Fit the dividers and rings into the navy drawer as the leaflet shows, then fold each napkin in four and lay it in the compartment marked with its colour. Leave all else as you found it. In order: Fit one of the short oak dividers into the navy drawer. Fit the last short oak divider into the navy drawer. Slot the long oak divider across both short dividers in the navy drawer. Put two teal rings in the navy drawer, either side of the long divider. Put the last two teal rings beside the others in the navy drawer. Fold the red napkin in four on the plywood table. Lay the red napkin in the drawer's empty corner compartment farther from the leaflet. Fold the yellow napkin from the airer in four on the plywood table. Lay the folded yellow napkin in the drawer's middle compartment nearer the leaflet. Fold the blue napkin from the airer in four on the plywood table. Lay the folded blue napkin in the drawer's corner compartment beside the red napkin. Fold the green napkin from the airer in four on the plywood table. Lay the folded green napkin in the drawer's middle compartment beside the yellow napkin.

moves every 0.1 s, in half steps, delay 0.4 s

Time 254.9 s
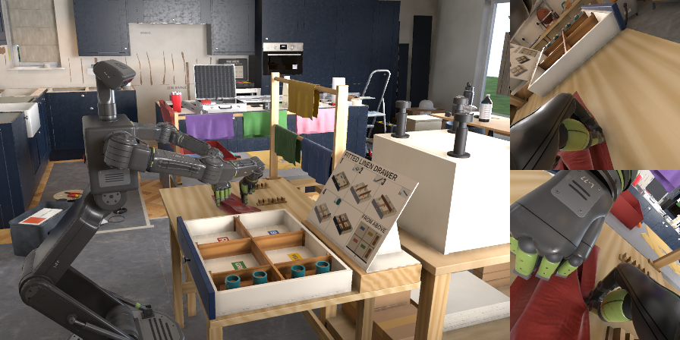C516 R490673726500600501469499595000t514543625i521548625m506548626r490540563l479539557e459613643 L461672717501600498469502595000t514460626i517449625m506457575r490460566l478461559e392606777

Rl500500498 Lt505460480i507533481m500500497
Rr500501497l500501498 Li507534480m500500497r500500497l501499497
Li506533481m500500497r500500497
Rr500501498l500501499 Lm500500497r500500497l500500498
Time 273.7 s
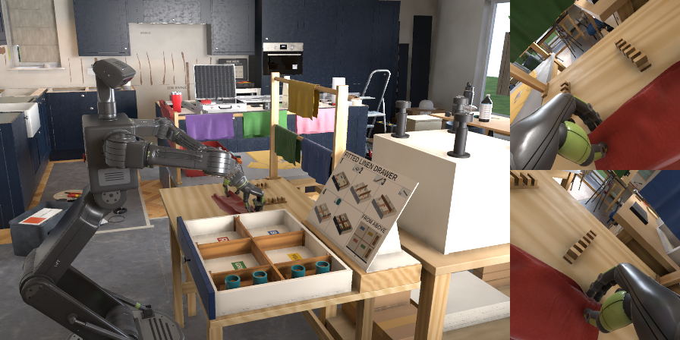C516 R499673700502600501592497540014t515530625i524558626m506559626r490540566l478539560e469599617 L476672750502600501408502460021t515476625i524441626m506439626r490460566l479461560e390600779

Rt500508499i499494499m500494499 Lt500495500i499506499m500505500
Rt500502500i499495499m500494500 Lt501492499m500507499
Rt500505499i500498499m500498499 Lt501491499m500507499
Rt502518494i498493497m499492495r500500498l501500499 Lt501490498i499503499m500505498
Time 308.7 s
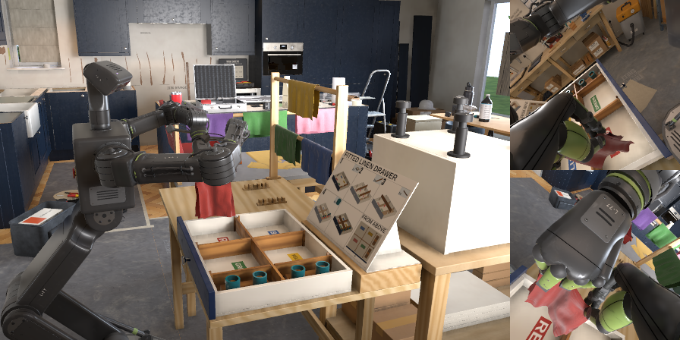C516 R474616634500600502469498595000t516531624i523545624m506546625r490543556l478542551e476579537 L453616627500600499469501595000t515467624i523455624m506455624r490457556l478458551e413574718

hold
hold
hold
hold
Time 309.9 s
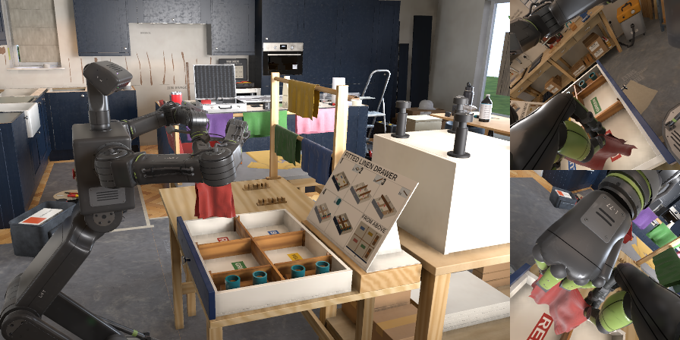C516 R474616634500600502469498595000t516531624i523545624m506546625r490543556l478542551e476579537 L453616627500600498469502595000t515467624i523455624m506455624r490457556l478458551e413574718

hold
hold
hold
hold
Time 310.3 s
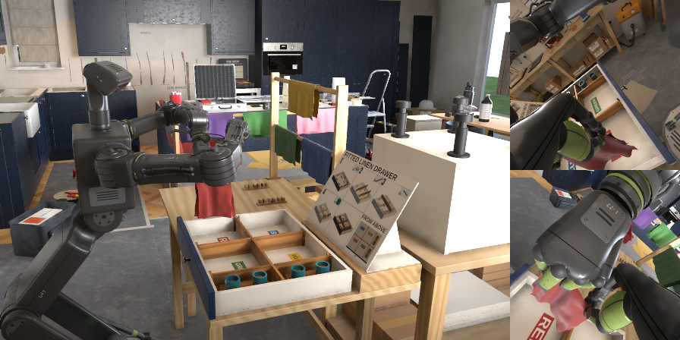C516 R474616634500600502469498595000t516531624i523545624m506546625r490543556l478542551e476579537 L453616627500600498469502595000t515467624i523455624m506455624r490457556l478458551e413574718

hold
hold
hold
hold
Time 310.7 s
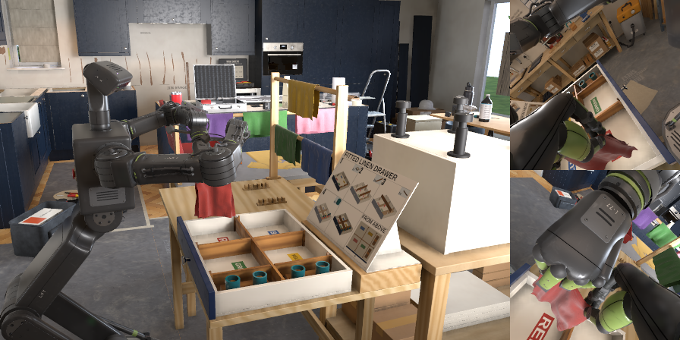C516 R474616634500600502469498595000t516531624i523545624m506546625r490543556l478542551e476579537 L453616627500600498469502595000t515467624i523455624m506455624r490457556l478458551e413574718

hold
hold
hold
hold
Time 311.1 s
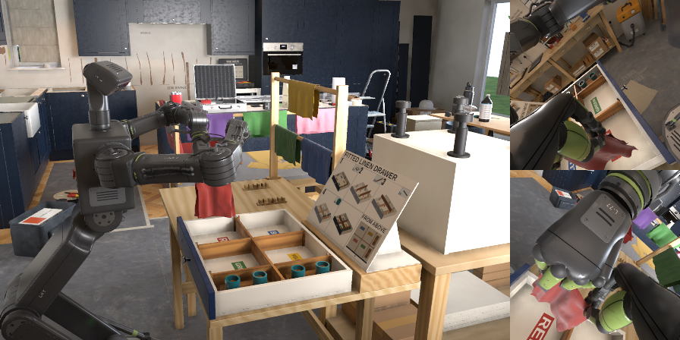C516 R474616634500600502469498595000t516531624i523545624m506546625r490543556l478542551e476579537 L453616627500600498469502595000t515467624i523455624m506455624r490457556l478458551e413574718

hold
hold
hold
hold
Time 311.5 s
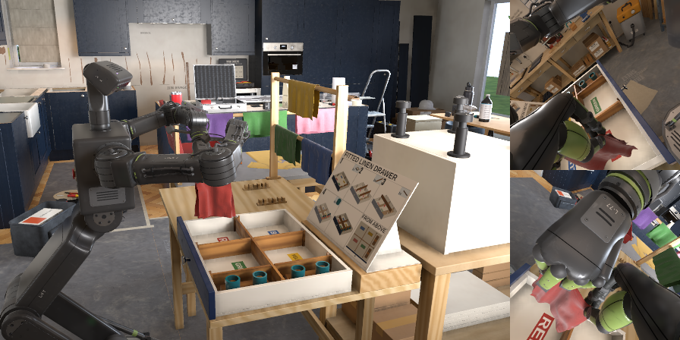C516 R474616634500600502469498595000t516531624i523545624m506546625r490543556l478542551e476579537 L453616627500600498469502595000t515467624i523455624m506455624r490457556l478458551e413574718

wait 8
R498512498 L498512498
R496524499 L496524499
R496534499 L494534499
R496536499 L494536499
R496538499 L494538499
R494536499 L494536501
R494536503 L492536503
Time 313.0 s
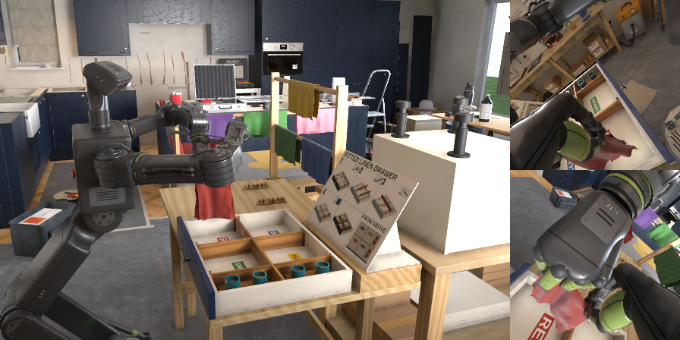C516 R474619634500600502469498595000t516531624i523545624m506546625r490543556l478542551e476581537 L452619627500600498469502595000t515467624i523455624m506455624r490457556l478458551e413576719

R495536507 L493536507
R495536511 L495536509
R495536511e504508512 L495536509e491510509
R497534505 L497536505e496508503
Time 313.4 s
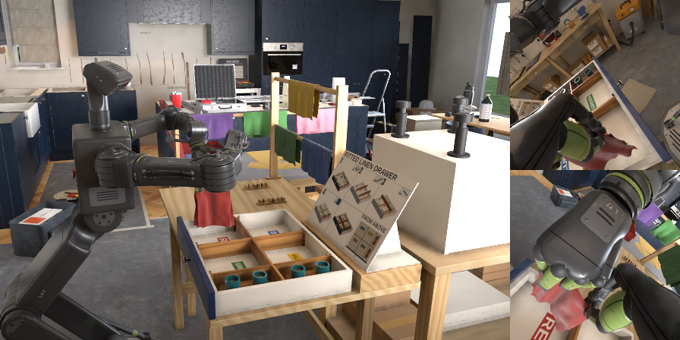C516 R473628635500600502469498595000t516531624i523545624m506546625r490543556l478542551e476585537 L451628628500600498469502595000t515467624i523455624m506455624r490457556l478458551e413580720

R500534498 L498534500e502514498
R501534492 L499534492
R504534485 L502534486
R505534479 L503534479
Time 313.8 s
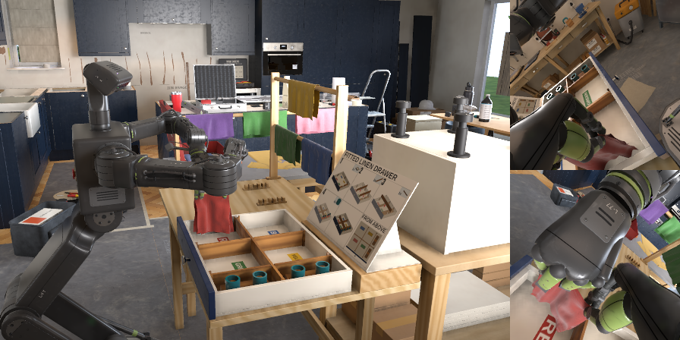C516 R472635637500600502469498595000t516531624i523545624m506546625r490543556l478542551e477588539 L451634630500600498469502595000t515467624i523455624m506455624r490457556l478458551e411583721

R507530475 L505530477
R507528475 L507528475
R507528475 L505528475
R507528475 L505528475
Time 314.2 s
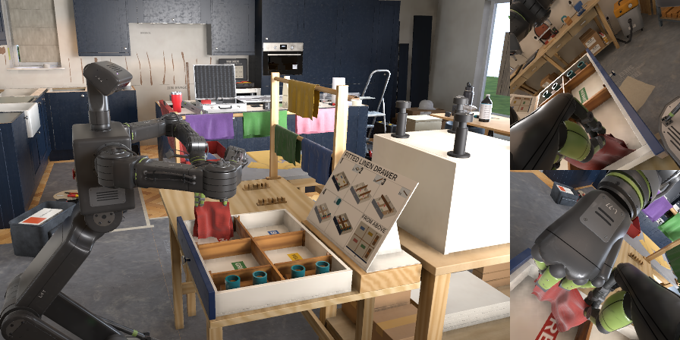C516 R472642635500600502469498595000t516531624i523545624m506546625r490543556l478542551e476591537 L451641628500600498469502595000t515467624i523455624m506455624r490457556l478458551e413587720

R507530475 L507528475
R507528475 L506530473
R508528473 L507528475
R508528473 L507526475
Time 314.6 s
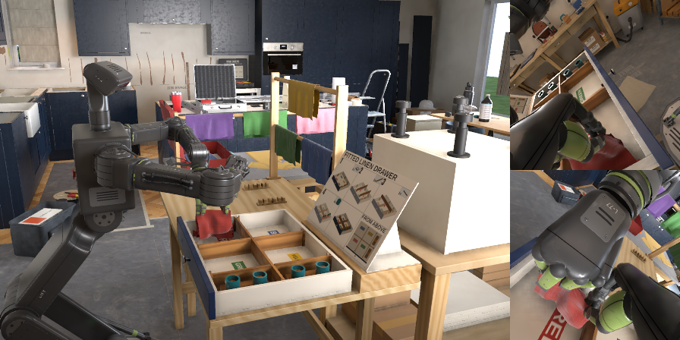C516 R474647630500600502469498595000t516531624i523545624m506546625r490543556l478542551e475594533 L453647623500600498469502595000t515467624i523455624m506455624r490457556l478458551e417590716

R506528473 L506526473
R506526473 L506528473
R508526473 L506528473
R508526473e492504485 L507526475
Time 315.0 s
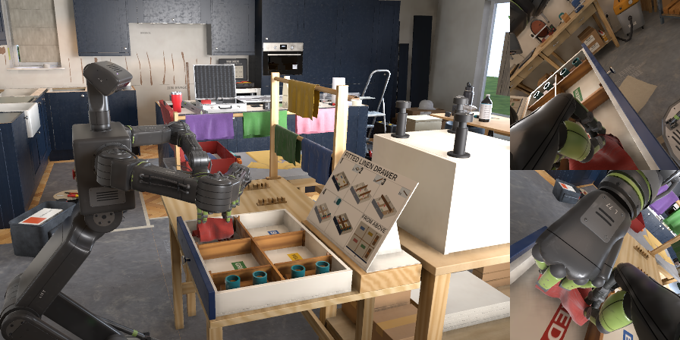C516 R476653625500600502469498595000t516531624i523545624m506546625r490543556l478542551e473597528 L454653618500600498469502595000t515467624i523455624m506455624r490457556l478458551e421594711

R506526473e492502485 L506524473
R508524473 L506524471
R508522471 L506524471
R507516475 L505518477502500498500
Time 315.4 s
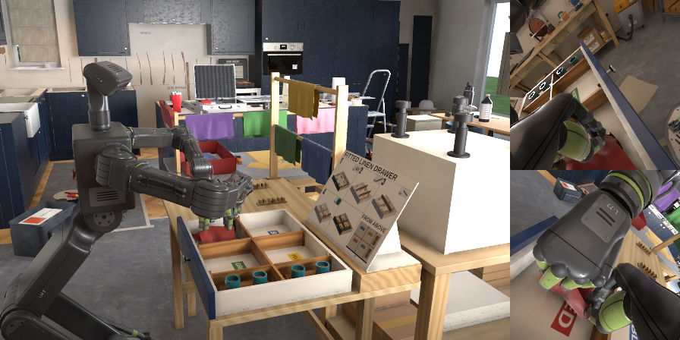C516 R478659620500600502469498595000t516531624i523545624m506546625r490543556l478542551e471599525 L456659613500600498469502595000t515467624i523455624m506455624r490457556l478458551e424598706

R503512481 L504512483e510496484
R502510488 L502508488e507498489
R503508490 L501508490e505500491
Le501504496
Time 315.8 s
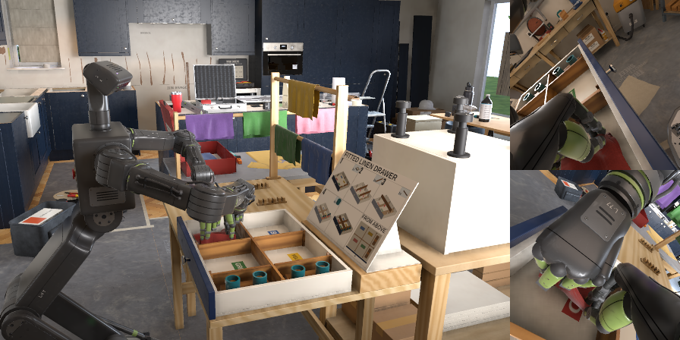C516 R480664614500600502469498595000t516531624i523545624m506546625r490543556l478542551e469600521 L458664607500600498469502595000t515467624i523455624m506455624r490457556l478458551e427601701

L500502498
hold
hold
L498502498
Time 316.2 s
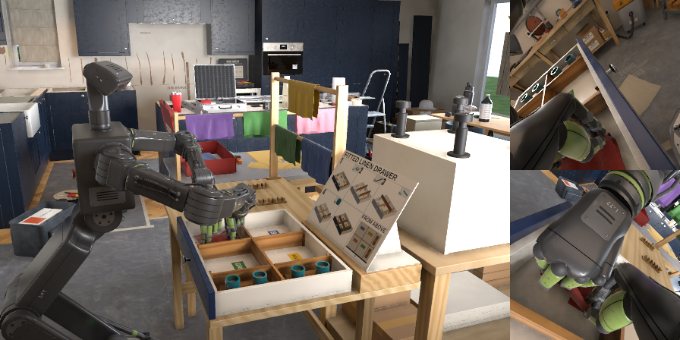C516 R480665612500600502469498595000t516531624i523545624m506546625r490543556l478542551e468601520 L459665605501600499469501595000t515467624i523455624m506455624r490457556l478458551e428601698

hold
R500502498
L497502496
hold
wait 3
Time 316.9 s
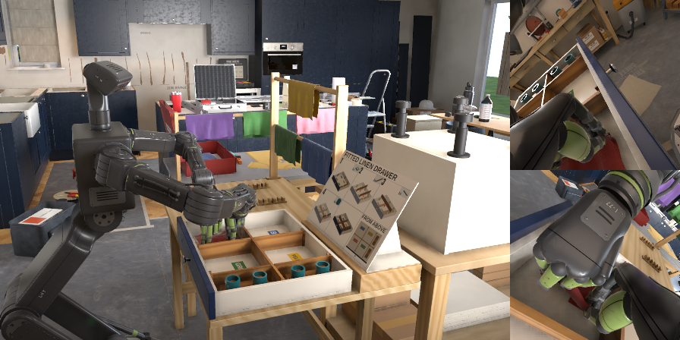C516 R480665612500600502469498595000t516531624i523545624m506546625r490543556l478542551e468601520 L459665605501600499469502595000t515467624i523455624m506455624r490457556l478458551e428601698

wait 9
Rt502529489i496491495m498490493r500500501l500500501 Lt503472488i496509495m499509493r500501501l500500501
Rt501514496i500504500m500504498r500499502l501498503 Lt501487496i500496500m500495498r500501502l500501503
Rt499499500i502516501m500517500r500496506l501498505 Lt500502500i501484501m500484501r500503506l500501505
Rt499494501i502518501m500519502r500498505l501498507 Lt500508501m501481501r500502506l501502507
Rt499490501i502517500m499517501r500499504 Lt500512502i501483500m501482502r500501504
Rt500494501i501508500m500507500r500500502l500500504 Lt500507501i501491500m500491500r500500502l501501503
Rt500498500i501501500m500501500r500500502l500500502 Lt500502500i500496500m500498500r500500502
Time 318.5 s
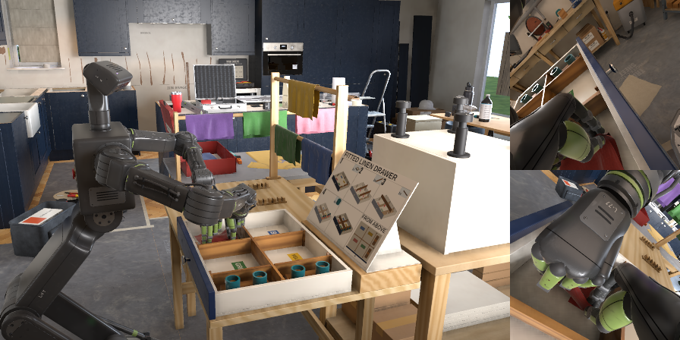C516 R480665612500600502469498595001t516534623i521550625m507550624r490542558l478540552e468601520 L459665605501600499469502595000t515464623i522450625m506451624r490458558l478459553e428601698

Rr500500502 Lt500499500r500500502l500500501
Rt500501500m500499500r500500502 Lr500500502
Rr500500502 Lr500500502
hold
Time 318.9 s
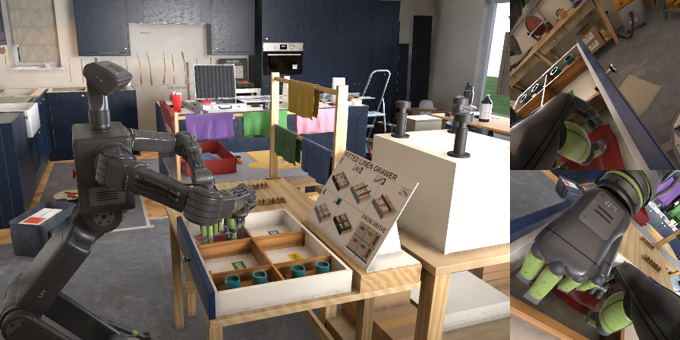C516 R480665612500600502469498595026t515526624i524567625m506567625r490540563l479539559e468601520 L459665605501600499469502595026t515473624i524433625m506432625r490460563l479461559e428601698

R500500498
R500498498 L500498498
R499496496 L500494498
R499490496 L499490496
R499486494 L499486494
R499482494 L499482492
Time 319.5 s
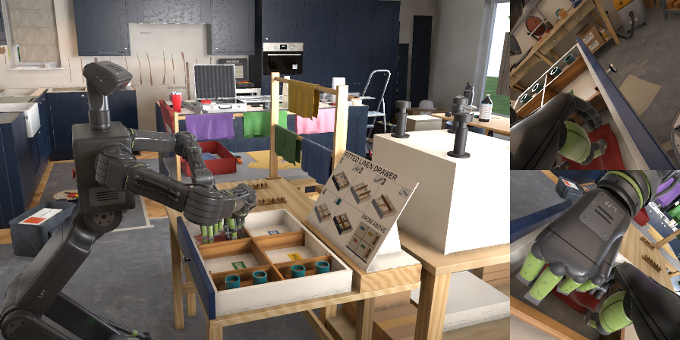C516 R480665612500600502469498595024t515527624i524566625m506566625r490540566l479539560e468600520 L459664605501600499469502595024t515473624i523433625m506433625r490460566l478461559e428601698

R499480492 L499480492
R501476492 L501476492
R501470492 L501472492
R501462496 L499462494
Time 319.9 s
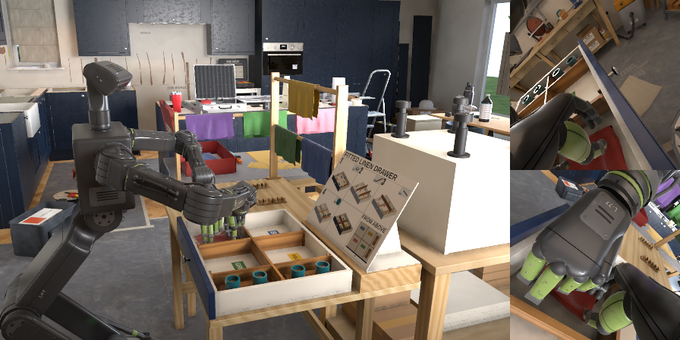C516 R481661611500600502469498595024t515527624i524566625m506566625r490540566l479539560e467599519 L459661604501600499469502595024t515473624i523433625m506433625r490460566l478461559e429599698

R498452498 L500452498
R497446505 L499446504e499460508
R495444509e507472507 L495444509
R493446511 L493446511
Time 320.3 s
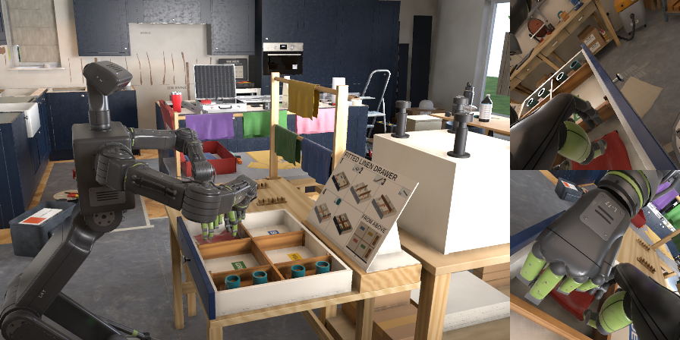C516 R481655610500600502469498595024t515527624i524566625m506566625r490540566l479539560e467597517 L459655603501600499469502595024t515473624i523433625m506433625r490460566l478461559e430596698

R494452513 L495452511
R495470509 L495470507
R498488502 L496488503
hold
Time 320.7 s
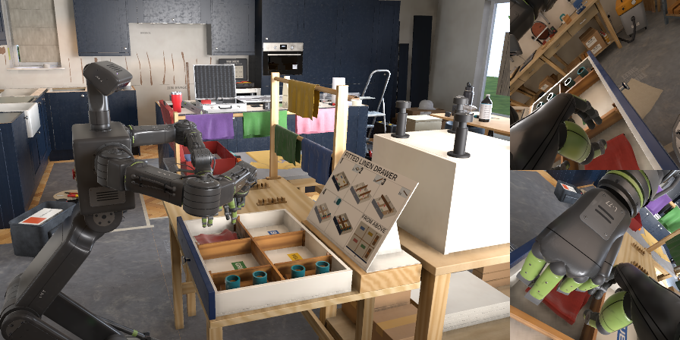C516 R480643611500600502469498595024t515527624i524566625m506566625r490540566l479539560e468592517 L459643604501600499469502595024t515473624i523433625m506433625r490460566l478461559e429588700

L500502498
R498502498
B503503500
B509511500
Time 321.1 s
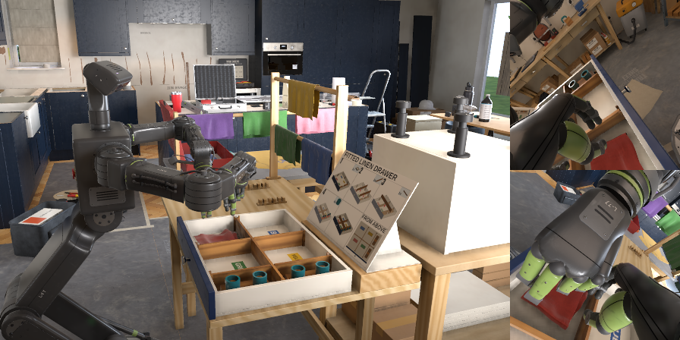C516 R480639613500600502469498595024t515527624i524566625m506566625r490540566l479539560e468590518 L458639606501600499469502595024t515473624i523433625m506433625r490460566l478461559e428585701

B518521500
B526531501
B533539501
B538544501
B541547501
